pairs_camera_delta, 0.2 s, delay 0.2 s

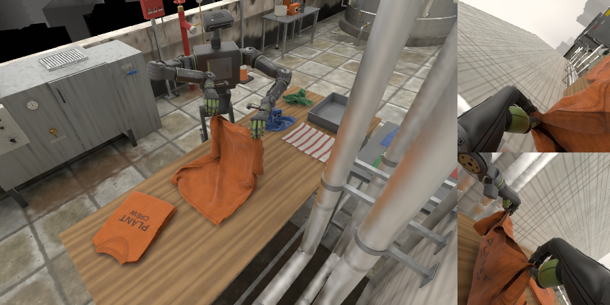R -81 -220 1411, -1 98 19, 24 18 -95, 0, tips 15 45 122, 22 60 125, 4 60 125, -13 54 121, -28 56 109. L 127 -82 1257, -12 99 -1, 45 7 89, 0, tips 13 -40 125, 21 -50 125, 5 -51 126, -12 -47 122, -28 -49 109. Base. Camera 1113, -4 -73 -68

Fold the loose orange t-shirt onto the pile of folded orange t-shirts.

R: position x=+30 y=+8 z=+48 rotation rx=+2.2 ry=+0.9 rz=+0.9 thumb thumb_x=+4 thumb_y=+22 thumb_z=-11 index index_x=-1 index_y=-17 index_z=-7 middle middle_x=+0 middle_y=-9 middle_z=-4 ring ring_x=+0 ring_y=+0 ring_z=+0 little little_x=+0 little_y=+0 little_z=+0 | L: position x=+30 y=+8 z=+48 rotation rx=+2.8 ry=+1.2 rz=+0.5 thumb thumb_x=+5 thumb_y=-34 thumb_z=-16 index index_x=-2 index_y=+19 index_z=-9 middle middle_x=-1 middle_y=+9 middle_z=-5 ring ring_x=+0 ring_y=+0 ring_z=+0 | base forward=+0 left=+0 turn_left=+0.0
